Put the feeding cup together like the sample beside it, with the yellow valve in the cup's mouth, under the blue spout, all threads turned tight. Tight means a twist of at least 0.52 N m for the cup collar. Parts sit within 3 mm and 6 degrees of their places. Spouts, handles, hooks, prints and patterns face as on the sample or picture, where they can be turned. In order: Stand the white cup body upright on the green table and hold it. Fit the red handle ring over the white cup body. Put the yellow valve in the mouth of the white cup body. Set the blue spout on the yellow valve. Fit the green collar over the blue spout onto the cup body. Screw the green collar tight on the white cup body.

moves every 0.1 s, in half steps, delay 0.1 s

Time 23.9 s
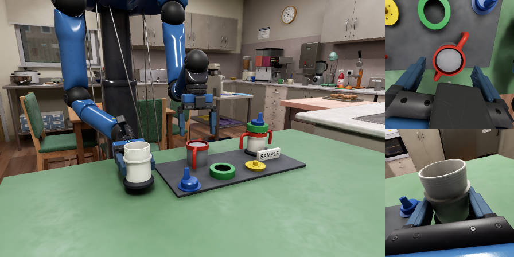C514 R465562393544514411410501456065e380529493 L504551437503599488403500477094e484523516

hold
hold
R499510502499500502500 L500510500
R499520502 L500524500
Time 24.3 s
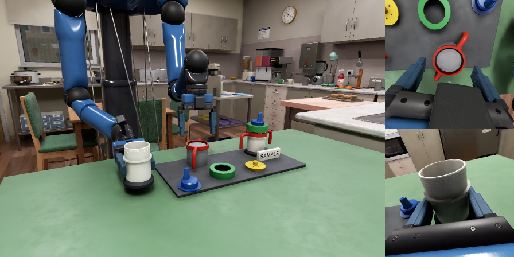C514 R465562393544514411410501456065e380529493 L504552437503599488403500477094e484523516

R498522499 L500536500
R498520499 L501542498
R497516500 L502534501
R499512502 L502522501
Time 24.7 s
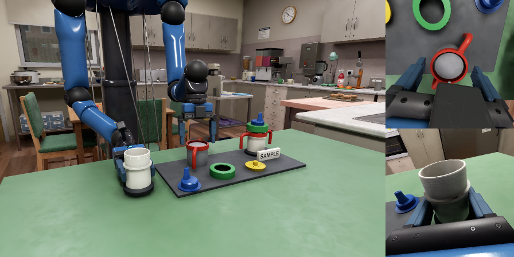C514 R465567393544514411410500456065e382529492 L504560437503599489403500477094e484524518

R500506500 L500510500498500499500
hold
hold
hold
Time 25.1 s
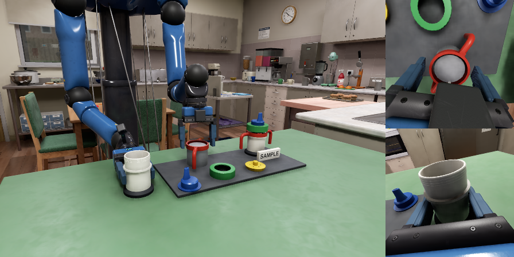C514 R465568393544514411410500456065e382529492 L504562437503599488403500477094e484524519

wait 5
R500500500 L499500502500500500477
hold
hold
hold
hold
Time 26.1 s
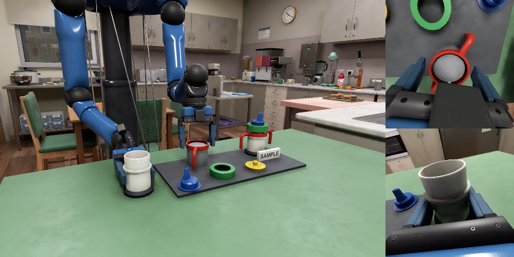C514 R465568393544514411410500456065e382529492 L504562437503599488403500477094e483524519

hold
hold
hold
L500492500
L500478500
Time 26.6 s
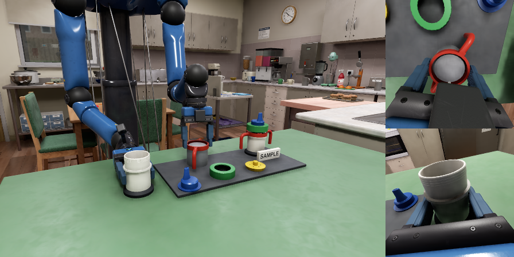C514 R465568393544514411410500456065e382529492 L504562437503599488403500477076e483524519

L498456496500504500500
L493432492498512499500
L483418480495522496500
L468416463491532496500
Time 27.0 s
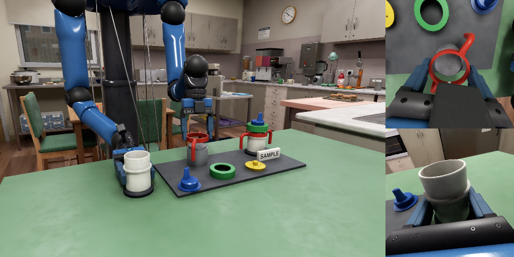C514 R465568393544514411410500456065e382529492 L504553436503599487402500481076e484523516

L453426447488538496500
L439446434485538496500
L431462428490538497500
L428470426497540498500
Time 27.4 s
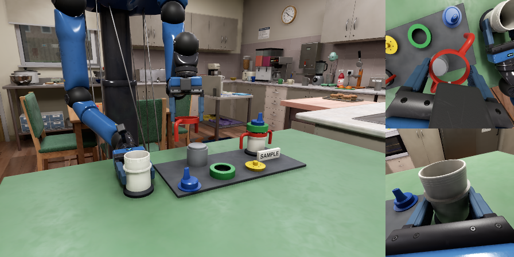C514 R465568393544514411410500456065e382529492 L494537425502597478400503507076e482519507

L425474426500540497500
L427476427500538497500
L427484430504538498500
L427498430513538500500
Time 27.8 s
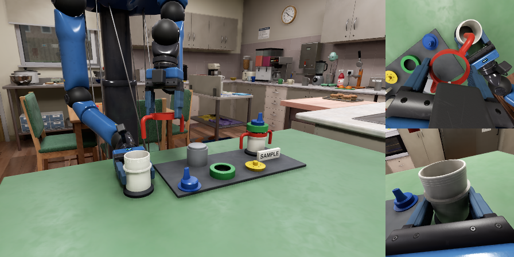C514 R465568393544514411410500456065e382529492 L478531409497597477407506536076e478511493

R500500500499500502500 L438526443516536499500
L457558460513532500500
L477568478510524500500
L490554493504512501500
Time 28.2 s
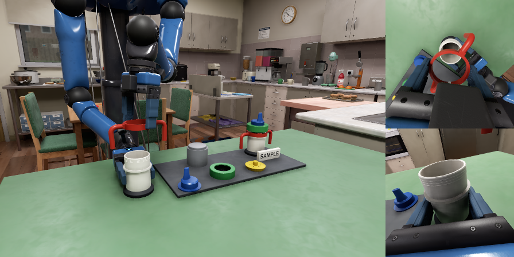C514 R465568393544514411410500456065e382529492 L464537396493599489421501561076e473499480

L498534499
L502516501
hold
R500500500
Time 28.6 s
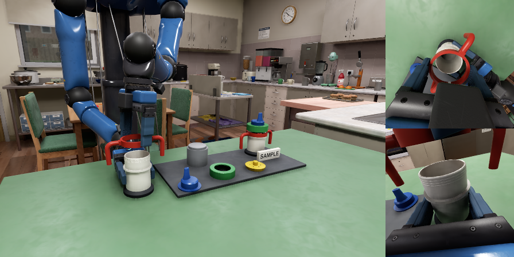C514 R465568393544514411410500456065e382529492 L463545395492599491424500565076e472498479

hold
L500508500
L500520500
L502530501
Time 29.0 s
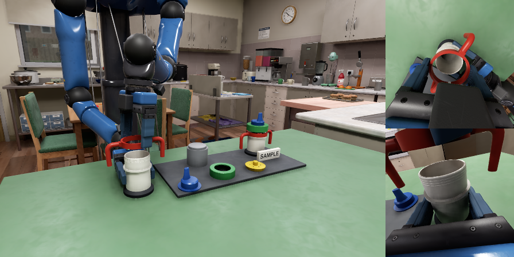C514 R465568393544514411410500456065e382529492 L463546395492599491424500565076e472498479

L502534501
L500534500
L500528500498502499500
L500524500
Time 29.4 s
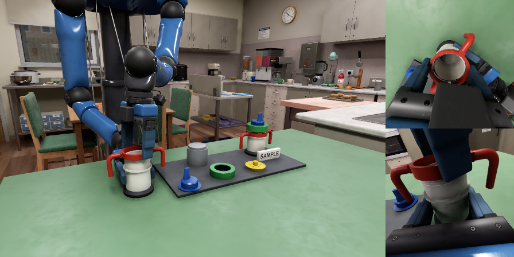C514 R465568393544514411410500456065e382529492 L463554395492599491424500565076e472499480

L499524502500500500500
L499522502
L500520500
L500516500
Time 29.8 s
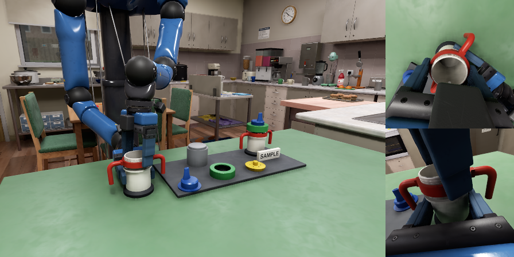C514 R465568393544514411410500456065e382529492 L463559395493599491424500565076e472499480

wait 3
L500502500500500500514
hold
hold
L502500501
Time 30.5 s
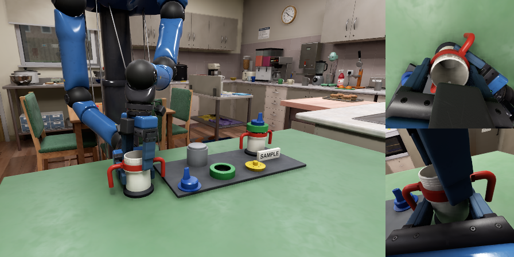C514 R465568393544514411410500456065e382529492 L463560395492599491424500565076e472499480

hold
hold
L500490500
L498476499
